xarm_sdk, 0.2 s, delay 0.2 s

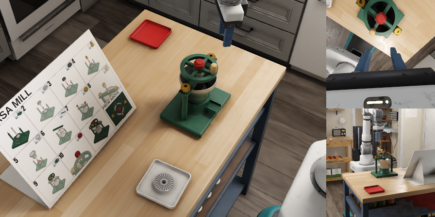R 482 -48 306, 0 0 -100, 63 -78 0, 43. Base. Camera 142 834 1116, 33 -55 -77, -86 -52 0
arm.set_servo_cartesian([481.9, -47.7, 305.6, 179.9, -0.1, 38.8])
arm.set_gripper_position(333)
base.move(0.0, 0.0, 0.0)

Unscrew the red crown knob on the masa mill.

arm.set_servo_cartesian([522.9, -16.0, 284.7, 180.4, -0.5, 9.3])
base.move(0.1, 0.0, 0.0)
